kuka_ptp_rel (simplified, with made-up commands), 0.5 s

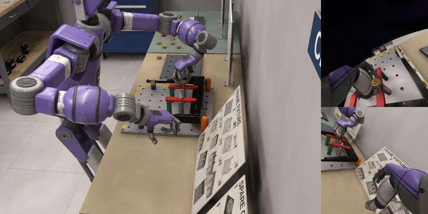R joints 83 102 -76 114 118 -38 -38, 392 -380 164, 14 10 -99, 80 57 17, 62, tips 15 8 124, 23 85 125, 6 85 126, -10 41 66. L joints 93 29 -80 82 113 -104 -107, 414 92 113, 0 -1 -100, 96 27 0, 21, tips 16 -28 124, 24 -64 125, 5 -64 125, -10 -43 56. Torso joints 495. Base. Camera 557 -1336 924, -15 82 -55, 99 14 -6

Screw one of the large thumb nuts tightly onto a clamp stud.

R: PTP_REL {A1 0.02, A2 0.01, A3 0.10, A4 0.08, A5 -0.11, A6 -0.03, A7 0.17}
R: GRIP(61.5)
L: PTP_REL {A1 13.29, A2 -7.13, A3 -20.82, A4 -1.13, A5 4.22, A6 -0.72, A7 -28.10}
L: GRIP(6.2)
